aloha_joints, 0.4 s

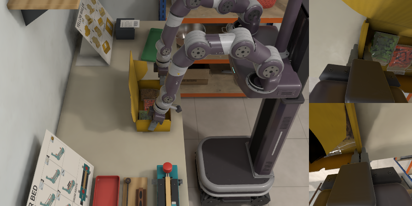R joints -17 64 -5 103 -1 18 19, 462 -69 64, 1 0 -100, -1 -100 0, 8. L joints 1 52 27 87 -1 -4 -1, 523 198 37, 32 0 -95, -1 -100 -1, 18. Torso joints 785. Base. Camera 532 1272 1344, -1 -68 -73, -100 2 0
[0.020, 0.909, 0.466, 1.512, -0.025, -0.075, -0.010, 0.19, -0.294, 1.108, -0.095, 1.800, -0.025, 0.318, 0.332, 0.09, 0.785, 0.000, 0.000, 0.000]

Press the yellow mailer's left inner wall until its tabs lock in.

[-0.010, 0.900, 0.540, 1.562, 0.247, -0.363, -0.233, 0.16, -0.294, 1.115, -0.096, 1.793, -0.005, 0.318, 0.315, 0.00, 0.785, 0.000, 0.000, 0.000]
